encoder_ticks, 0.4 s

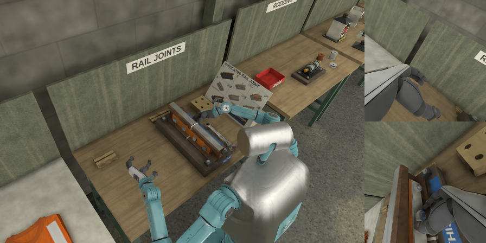R joints 70 45 -61 86 102 -43 77, 623 -112 113, -6 98 -17, 77 -6 -63, 22, tips 15 21 125, 16 73 125, 6 44 74. L joints -1 57 14 126 40 -31 103, 548 332 181, 62 -74 -26, -77 -64 0, 72, tips 15 -3 125, 24 -90 125, 6 -90 125. Torso joints 211. Base. Camera -112 736 1329, 47 -48 -74, -64 -76 8
2849,2559,1353,3024,3211,1564,2919,22,15,21,125,16,73,125,6,44,74,2037,2695,2212,3482,2506,1693,3215,72,15,-3,125,24,-90,125,6,-90,125,211,0,0,2048

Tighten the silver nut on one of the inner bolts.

2673,2556,1477,3089,3215,1792,2555,23,15,21,125,16,73,125,6,44,74,2037,2695,2212,3482,2506,1694,3215,72,15,-4,125,24,-90,125,6,-90,125,211,0,0,2048
